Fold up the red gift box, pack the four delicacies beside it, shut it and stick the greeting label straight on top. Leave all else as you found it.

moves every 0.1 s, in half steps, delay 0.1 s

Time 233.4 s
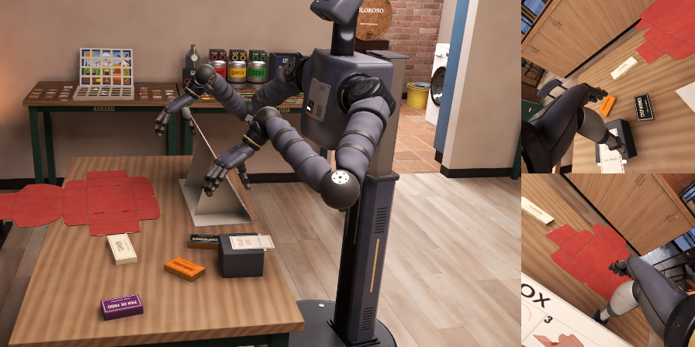C520 R436639720500600500406500465096t515488623i521606624m504606625r487607622l472604602e497634784 L484647618500600500594500535096t515512623i521394624m504394625r487393622l472396602e552623563

hold
Lm500502500
Li498500500m500519499r500511501l500502501
Li496500500m500544485r500542494l502524507
Li495500500m501555462r502564467l506554496
Lm502542456r503551448l507561468
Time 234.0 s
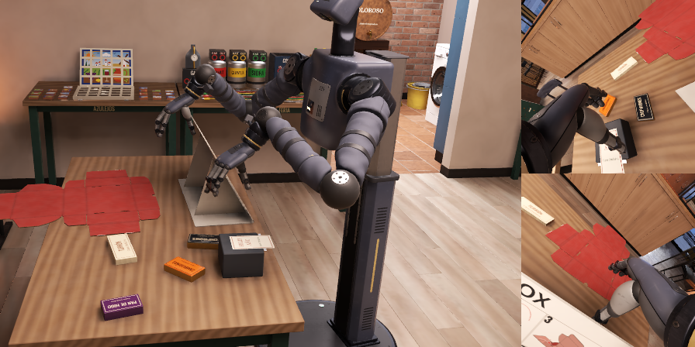C520 R436639720500600500406500465096t515488623i521606624m504606625r487607622l472604602e497634784 L484647618500600500594500535081t515512623i517394624m504438610r488437614l474422609e552623563

Li498500500m502518469r502524456l504538454
Lm501504487r501504479l502512463
Lm500501494l500500483
Lt500499500i500501500m500500495r500499495l501500494
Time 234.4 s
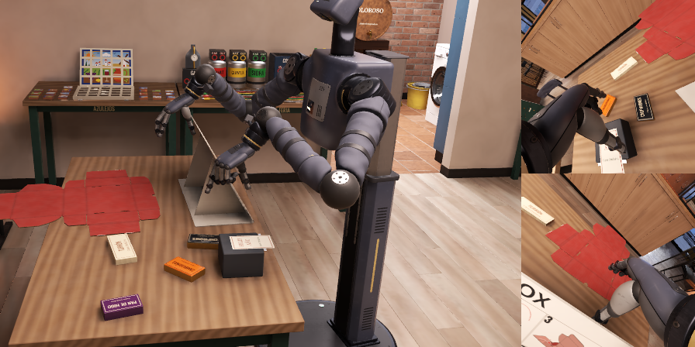C520 R436639720500600500406500465096t515488623i521606624m504606625r487607622l472604602e497634784 L484647618500600500594500535072t515512623i516395624m506456579r490461571l478461563e552623563

R480504513500490500500 L488478495500508500500t500491501i500509501
R448514535499476498500 L471444488501522497500t500487501i500512501
R427522551496468497500 L458424486498530496500t500486499i500515495
R423526555495466498500 L454420486497532499500t500488493i500514489
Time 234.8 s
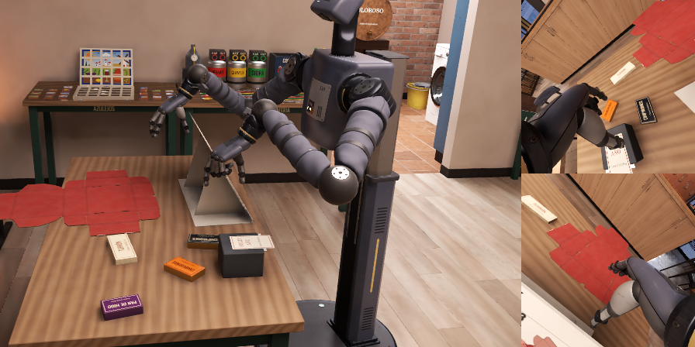C520 R427642726502600499413501452096t515488623i521606624m504606625r487607622l472604602e498632787 L479637615501600499598499521053t515500624i516408624m506456574r490460566l479461559e549618561

R431526553496468500500 L456420485499534503500t500487486i500514483
R442528549496472502500 L458420482500534504500t500489484i499504492
R454528541498478505500 L459418479501534506500t500495491i500503493
R460528535500482509500 L461416478504532507500t499497497i500502499
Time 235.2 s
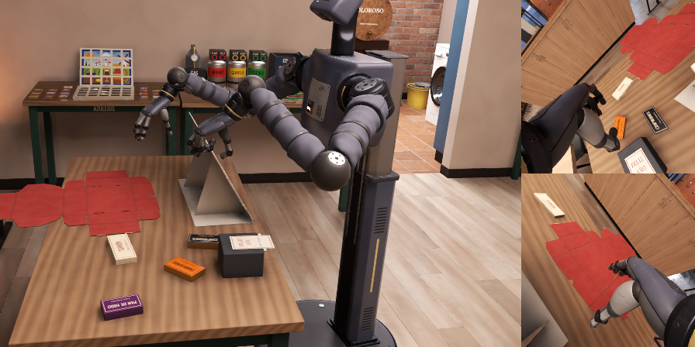C520 R413648737501600497425499434096t515488623i521606624m504606625r487607622l472604602e496629787 L469619612499600499600501496032t516485609i515420610m506456574r490460566l479461559e544609560

R473522526500488509500 L471438484506522506500t500492499i501510497m500500498r500500498l500499498
R491510512 L487472493t500496499i500503500m500500499r500500499l500499500
R501502502 L499494498t501490496i501508496m500500497r500500497l500499498
L503500496500500500500t501504499i500495499m500500501r500500501l500500501
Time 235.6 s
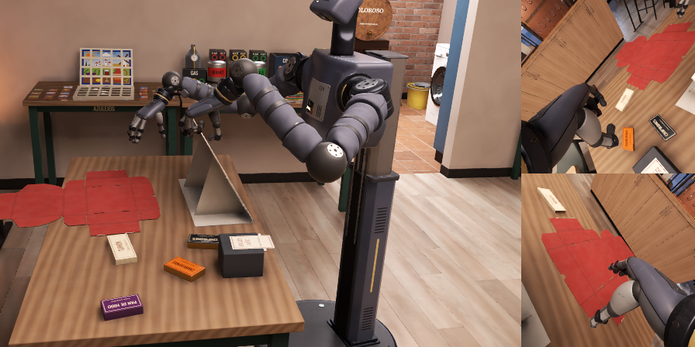C520 R410651740498600497429496430096t515488623i521606624m504606625r487607622l472604602e496629787 L465611610496600502599504486023t516479607i517427608m506456573r490460565l479460558e542606560

hold
L500502500
hold
R500500500
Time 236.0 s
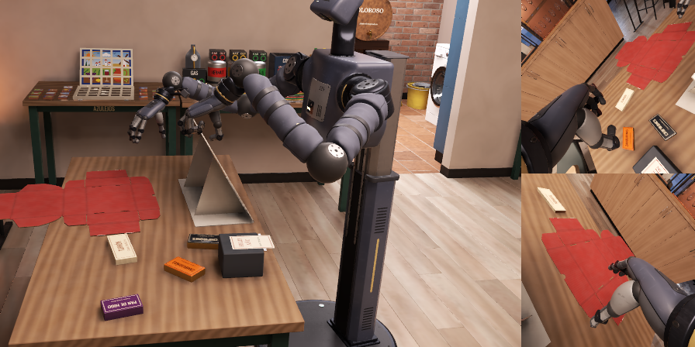C520 R410651740498600497428496430096t515488623i521606624m504606625r487607622l472604602e496629787 L465611610496600502599504486030t516484607i516422607m506456574r490460566l479461559e543606560

hold
hold
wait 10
B500500496
B500500490
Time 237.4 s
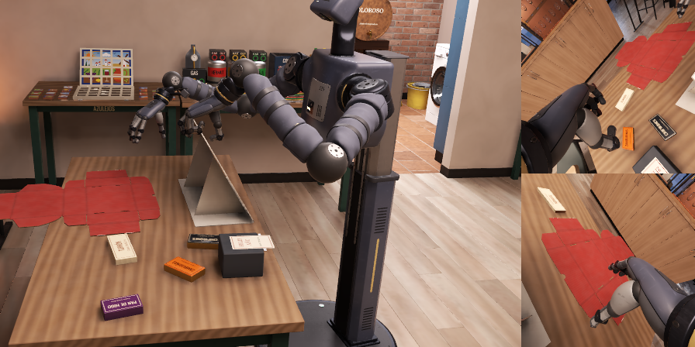C520 R410651740498600497428496431096t515488623i521606624m504606625r487607622l472604602e496629787 L465611610496600502599504485030t516484607i516422607m506456574r490460566l479461559e542606560

B500500483
B500500476
L499500503 B500500470
R501500502 B500500464
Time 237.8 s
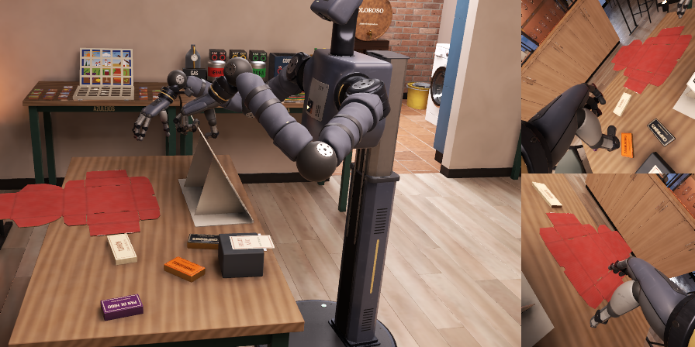C520 R414651752497600497424496436096t515488623i521606624m504606625r487607622l472604602e503629793 L460611618496600502598504479030t516484607i516422607m506456574r490460566l479461559e533606563

R502500504 B500500459
B500500453
B500500447
L499498503 B500500442
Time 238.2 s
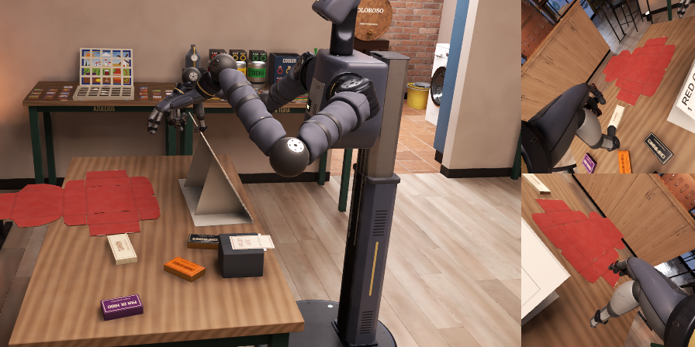C520 R425651775497600497415496447096t515488623i521606624m504606625r487607622l472604602e519629802 L451611635497600503594504465030t516484607i516422607m506456574r490460566l479461559e516606570

B500500438
R501500502 B500500434
B500500430
B500500426
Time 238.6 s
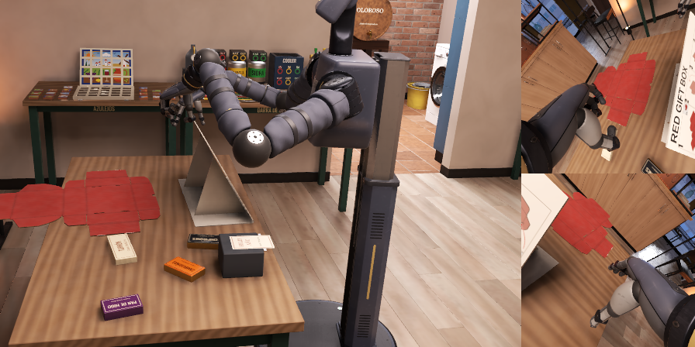C520 R445651804497600498406496465096t515488623i521606624m504606625r487607622l472604602e543629812 L443611662497600503585504447030t516484607i516422607m506456574r490460566l479461559e493606585

B500500423
B500500421
B500500419
B500500417
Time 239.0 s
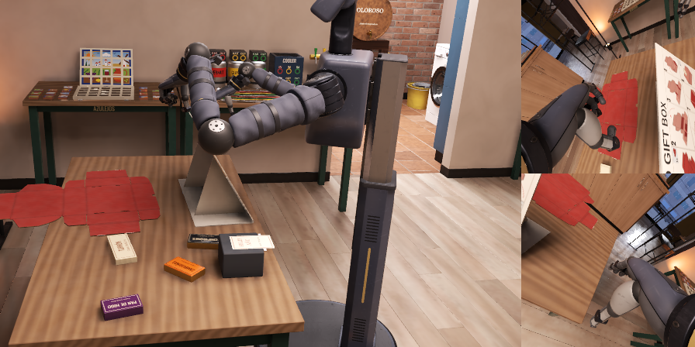C520 R476651832496600499401496488096t515488623i521606624m504606625r487607622l472604602e573629817 L440611695498600504570504428030t516484607i516422607m506456574r490460566l479461559e471606608

B500500416
B500500416
B500500416
B500500416
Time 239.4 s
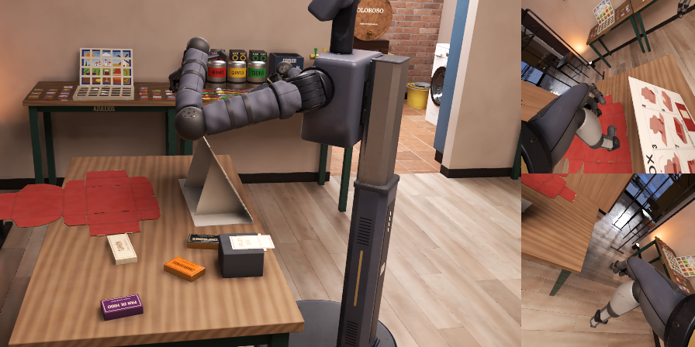C520 R516651853496600500401496514096t515488623i521606624m504606625r487607622l472604602e606629813 L446611730499600504549504413030t516484607i516422607m506456574r490460566l479461559e454606638

B500500417
B500500419
B500500422
B500500425
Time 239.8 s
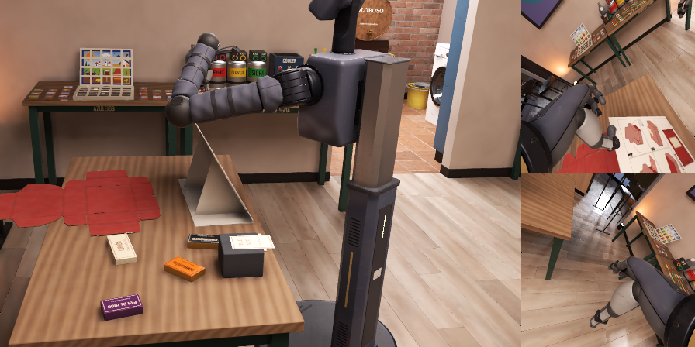C520 R558651863496600501408496538096t515488623i521606624m504606625r487607622l472604602e636629803 L461611761500600504526504404030t516484607i516422607m506456574r490460566l479461559e445606670

B500500427
B500500431
B500500435
B500500440
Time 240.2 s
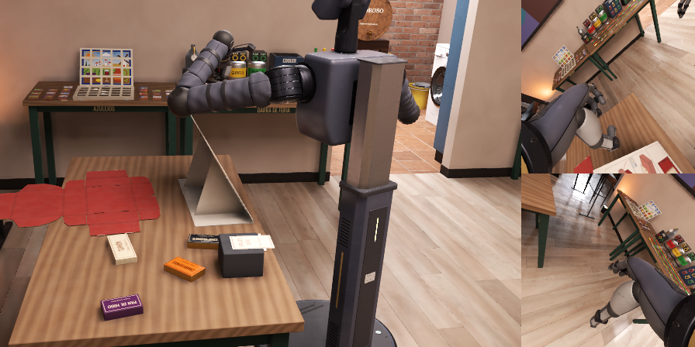C520 R596651863496600502418496557096t515488623i521606624m504606625r487607622l472604602e659629788 L479611784501600504505504400030t516484607i516422607m506456574r490460566l479461559e444606698

B500500444
L499500498 B500500449
B500500455
B500500461
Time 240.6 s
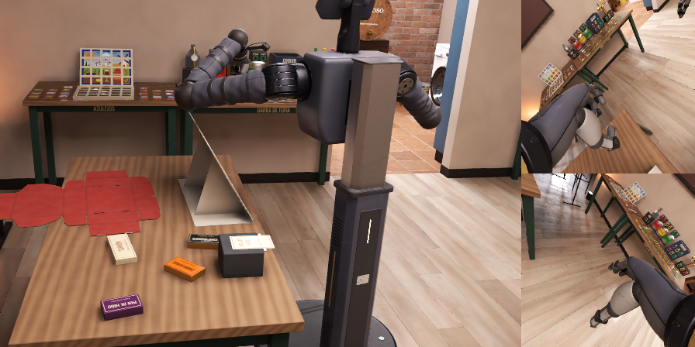C520 R623651858496600502428496569096t515488623i521606624m504606625r487607622l472604602e673629773 L495611798502600504489504401030t516484607i516422607m506456574r490460566l479461559e447606719

R497498499 B500500466
B500500472
R498500501 L497500499 B500500479
R498500501 B500500486
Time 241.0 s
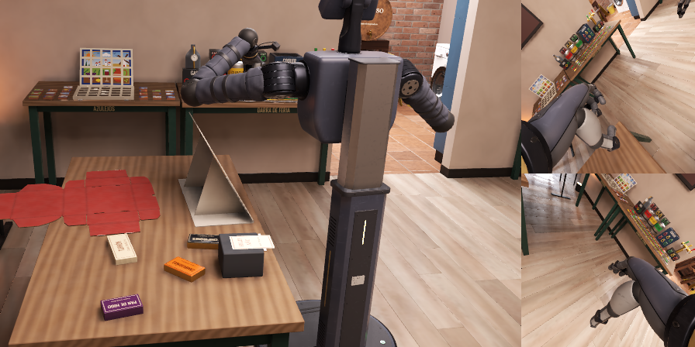C520 R638651853497600502434496575096t515488623i521606624m504606625r487607622l472604602e680629765 L505611805502600504480504402030t516484607i516422607m506456574r490460566l479461559e451606731

R496500500 L496500497 B500500493
hold
B502500505
L500500500 B505500513
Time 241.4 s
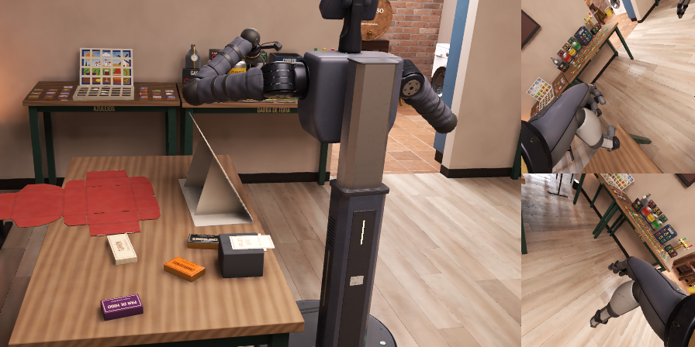C520 R639651853497600503435496576096t515488623i521606624m504606625r487607622l472604602e681630764 L505611806502600504479504402030t516484607i516422607m506456574r490460566l479461559e451606732

R501500502 B507500520
B509500526
R496500502 B512500532
L497500499 B515500538
